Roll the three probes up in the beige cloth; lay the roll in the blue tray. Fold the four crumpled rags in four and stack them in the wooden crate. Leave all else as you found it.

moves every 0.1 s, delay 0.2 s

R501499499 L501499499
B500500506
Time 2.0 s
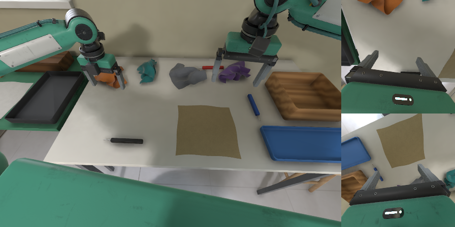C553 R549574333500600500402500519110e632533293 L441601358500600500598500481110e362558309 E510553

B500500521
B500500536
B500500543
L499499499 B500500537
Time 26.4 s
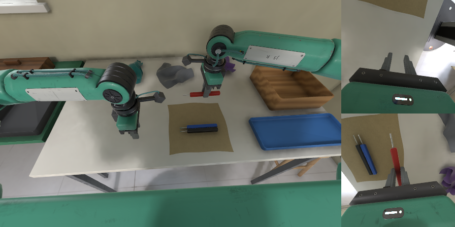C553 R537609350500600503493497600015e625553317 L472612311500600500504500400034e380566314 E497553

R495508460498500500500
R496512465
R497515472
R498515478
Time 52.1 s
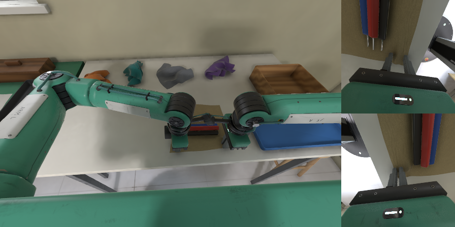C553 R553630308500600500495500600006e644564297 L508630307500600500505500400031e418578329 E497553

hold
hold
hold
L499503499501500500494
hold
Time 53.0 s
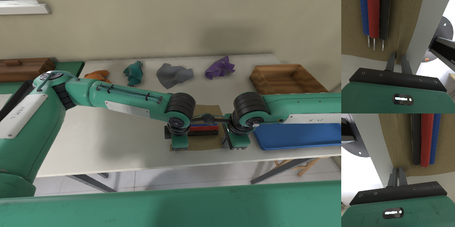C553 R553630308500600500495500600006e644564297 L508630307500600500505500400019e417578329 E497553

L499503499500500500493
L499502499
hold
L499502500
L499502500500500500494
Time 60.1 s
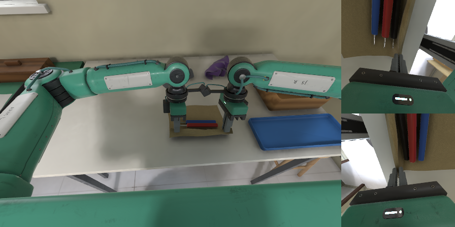C553 R553617320502591459496541591006e637559306 L508617319502591458504458409002e414577328 E497553

R499503515484500499500 L498502515485500499500
R498504513485500499495 L499504513485500499500e507505500
R499503507 L499503507491500499500e505499501
R499501501498500500500 Le503498501
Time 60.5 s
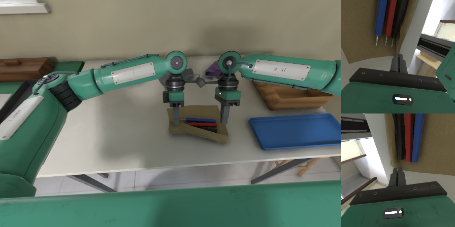C553 R552619327503579439497561579000e630562312 L507619325503579439503439421002e417581328 E497553

hold
hold
hold
hold
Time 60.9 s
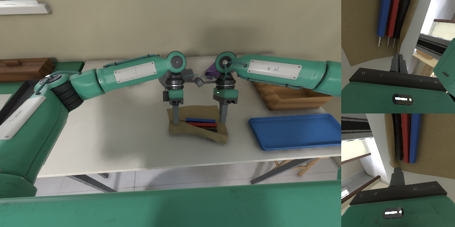C553 R552619327502579439496561579000e630562313 L507619325503579439503439421002e417581328 E497553

R499500499 L499500499
Re498498501 Le501498499
Re498495502 Le501495499
Re497492502 Le501493498
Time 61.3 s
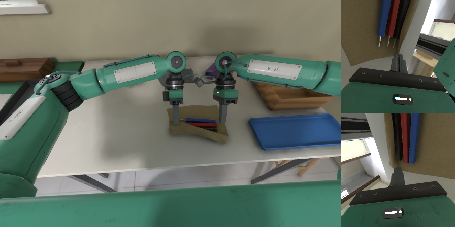C553 R552621327502579439496561579000e630564313 L507621325503579439503439421002e417582328 E497553

Re497492502 Le502493498
Re497490502 Le502491498
Re497490502 Le502491498
Re497491502 Le502491498
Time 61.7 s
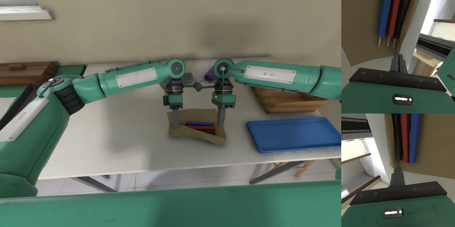C553 R552628327503579439497561579000e629567313 L507628325503579439503439421002e417585327 E497553

R499499499e497492502 Le502492498
R499498499e497494502 L499499499e502494499
Re498496501 Le501496499
hold
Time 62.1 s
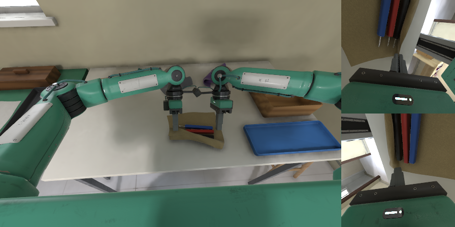C553 R552633327503579439496561579000e628568313 L507633325503579439503439421002e418587326 E497553

hold
hold
hold
R499497500504500500510 L500497491507500501500
R499495501509500500520 L500497483514500501500
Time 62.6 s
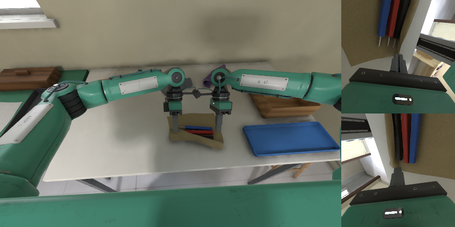C553 R552634327503579439496561579000e628569313 L507634325503579439503439421002e418588326 E497553

R499494501511500501500 L500498481517500498500
R498494501511500501513 L499501483516499496500
R496496502512501500500 L499503485515499494500
R493498502513502500514 L499503485515499494500
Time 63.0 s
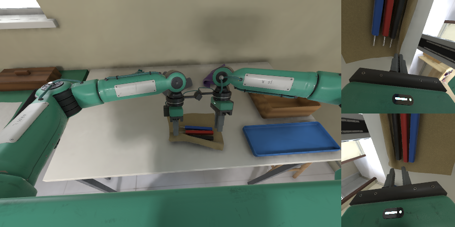C553 R552633328502587451496549587033e631567311 L507634318505591458503458409002e412585326 E497553

R492499501513502500500 L499504485514499494500
R492499501513502500513 L500506484513499494500
R492499501514502500500 L500507484513498494500
R492500501514502500508 L499507485512498494500
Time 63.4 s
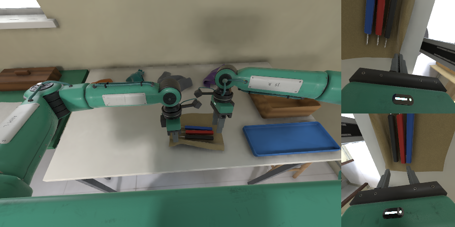C553 R549632329501595468498532595060e633565310 L507636312514596478501477403002e406586323 E497553

R489502500512503500500 L499506486510498493500
R485504500510503500509 L499507486509498494500
R483506500509503500500 L499507487509498494500
R484506500509503500508e490501509 L500506489508498494500
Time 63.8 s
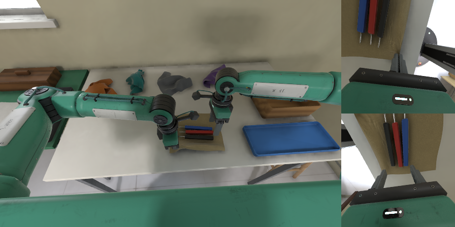C553 R545634329500599486502514599077e632565311 L507639306524597494503493400002e402589321 E497553

R484506500509502500500e488502510 L499503492505499496500
R485505500508502500500e489504509
R490504499505502501500e493504505 L500499499
R496501499e497500502
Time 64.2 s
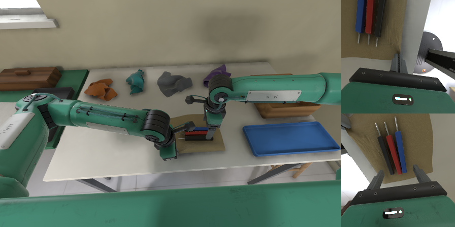C553 R539636330501600497505503600085e628566314 L507641303530596502505500400002e399592319 E497553

hold
hold
R498504498500498500497
R496508497500497500494
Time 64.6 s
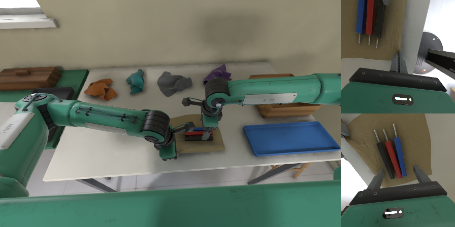C553 R537637330500600500507500600085e627566315 L507641303529596502505500400002e400592319 E497553

R495511496500497500500
R495510496500497500497
R495510496500497500500
R495510497
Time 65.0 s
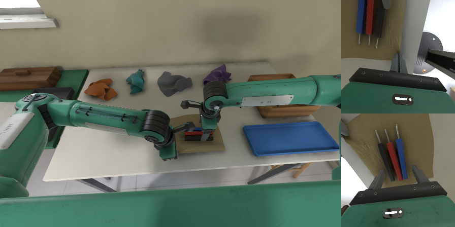C553 R536641329500600500502500600076e626568316 L508641303529596501505500400002e400592319 E497553

R497506498500499500500
hold
R500499499
R500499499501500500491
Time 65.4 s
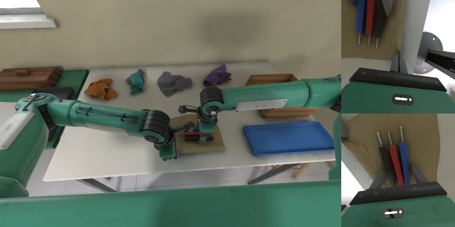C553 R535644328500600499500501600076e625570316 L508641303529596501505500400002e400592319 E497553

hold
R499499499
hold
R499499499500500499491
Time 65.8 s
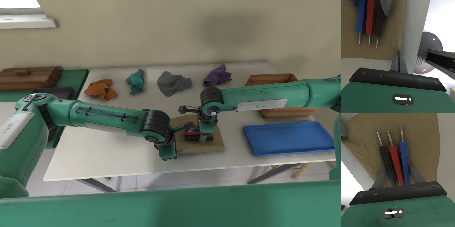C553 R535644328500600500500500600067e625570316 L508641303529596502505500400002e400592319 E497553

hold
hold
hold
R500499499500500500491
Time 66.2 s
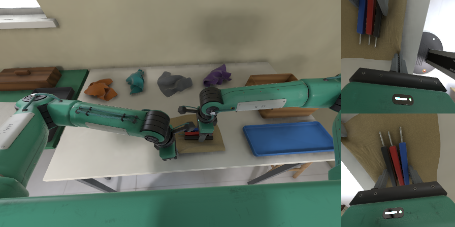C553 R535644328500600500500500600058e624570317 L508641303529596501505500400002e400592319 E497553

hold
hold
hold
R500499499500500500492
